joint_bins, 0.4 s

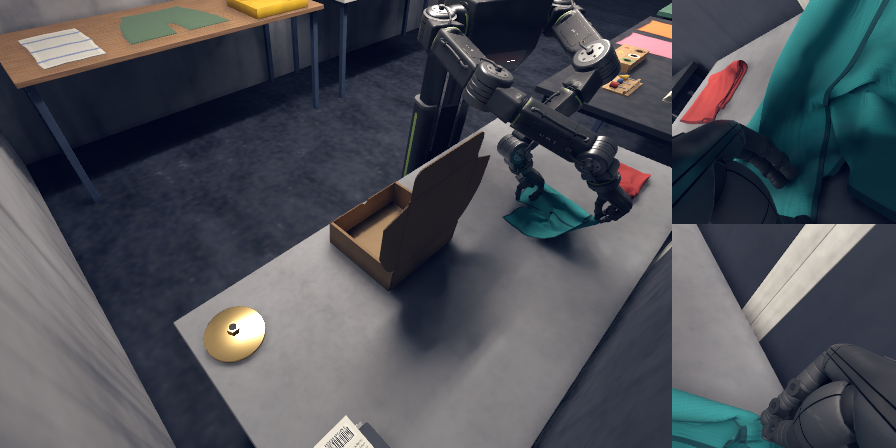R joints 84 8 -103 45 110 -41 -25, 672 3 134, 0 0 -100, 60 80 0, 0, tips 13 32 105, 20 37 104, 7 41 107, -9 36 47, -18 35 43. L joints 88 -14 -136 77 90 -81 166, 445 -1 13, 0 0 -100, -27 -96 0, 30, tips 13 -17 104, 20 -60 105, 5 -61 105, -8 -33 55, -18 -33 50. Torso joints 762. Base. Camera 1104 -864 796, -66 22 -71, 31 95 1

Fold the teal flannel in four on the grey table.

127 127 129 126 129 127 126 2 128 128 128 128 128 128 128 128 128 128 128 128 128 128 128 127 129 129 127 127 127 127 89 128 125 128 128 129 127 128 130 128 128 128 128 128 128 128 128 128 128 128
